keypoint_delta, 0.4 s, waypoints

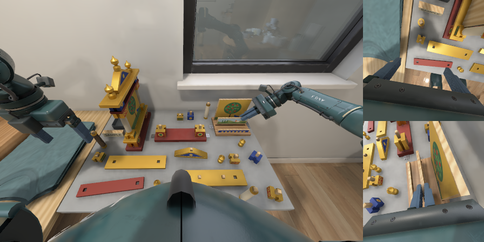R 307 419 434, -69 72 0, -1 0 100, 7. L -330 285 208, 0 100 0, 100 0 0, 110. Base. Head 0 46. Camera 491, 0 72 70, 100 0 0

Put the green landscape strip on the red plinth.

R463431471500499508500499495 L500500500
